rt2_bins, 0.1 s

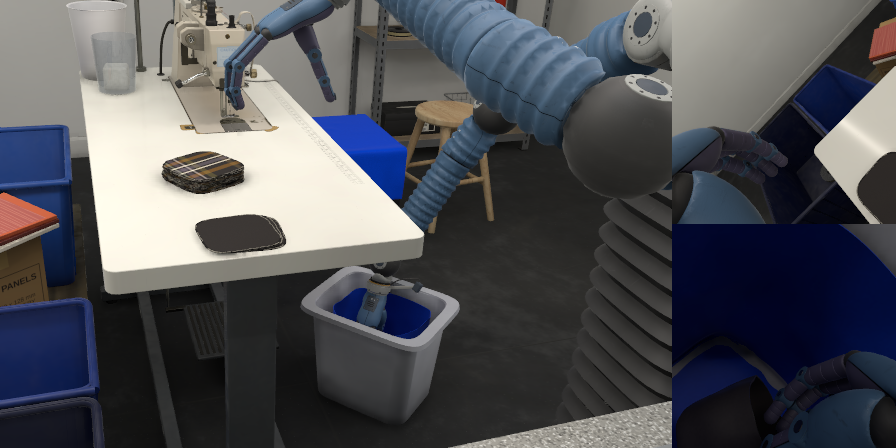R 367 -709 147, -22 -19 -96, 72 64 -29, 32, tips 15 18 144, 23 65 142, 6 65 142, -10 66 138. L 778 -153 1006, 0 0 -100, -100 0 0, 116, tips 15 27 139, 23 -111 142, 6 -111 142, -11 -111 137. Camera 1030 868 1307, -29 -86 -43, -95 29 5

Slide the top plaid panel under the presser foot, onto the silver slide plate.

0 129 128 146 128 128 128 175 128 128 128 128 128 128 128 128 128 128 128 128 128 128 128 128 128 128 0 128 128 128 128 128 128 128 128 128 128 128 128
